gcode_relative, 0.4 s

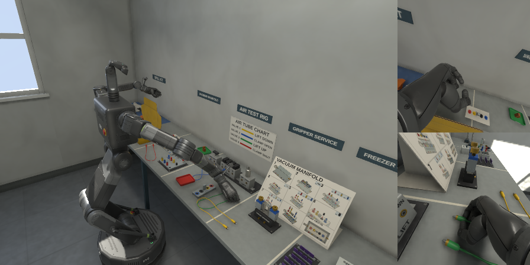R 468 -619 -3, 44 -9 -89, -19 -98 0, 2, tips 17 34 106, 19 58 108, 6 43 74, -10 40 66, -22 39 60. L 514 445 371, 39 -66 -64, -86 -50 -1, 7, tips 18 -31 107, 18 -63 108, 6 -43 74, -10 -41 66, -21 -39 60. Base. Camera -371 -1340 924, 55 73 -41, 81 -59 3

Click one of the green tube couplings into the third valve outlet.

T1 G91 G1 X0.0 Y0.0 Z0.0 A0.0 B0.0 C0.0 S0.4
T1 M100 (thumb) 3.6 22.5 -16.6
T1 M100 (index) 5.1 -20.5 -16.7
T1 M100 (middle) 0.1 -0.1 -5.1
T1 M100 (ring) 0.1 -0.1 -5.0
T1 M100 (little) 1.0 1.4 -4.8
T2 G91 G1 X0.3 Y-0.3 Z0.0 A0.0 B0.0 C0.0 S7.8
